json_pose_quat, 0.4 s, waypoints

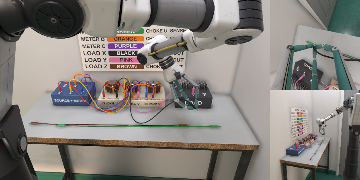R 302 -616 115, -29 -47 -84, 39 74 -55, 6, tips 0 -14 199, 6 3 198, -8 2 199. Base. Camera -383 -293 616, 86 -10 -50, -14 -99 -3
{"arm": {"position": [0.302, -0.616, 0.115], "rotation": [0.085, -0.235, -0.929, 0.274], "gripper": 0.006, "thumb": [0.000, -0.014, 0.199], "index": [0.006, 0.003, 0.198], "middle": [-0.008, 0.002, 0.199]}, "base": [0.000, 0.000, 0.000]}

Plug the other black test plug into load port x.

{"arm": {"position": [0.345, -0.620, 0.137], "rotation": [0.101, -0.371, -0.907, 0.172], "gripper": 0.000, "thumb": [0.000, -0.007, 0.197], "index": [-0.001, 0.000, 0.196], "middle": [0.003, -0.007, 0.194]}}
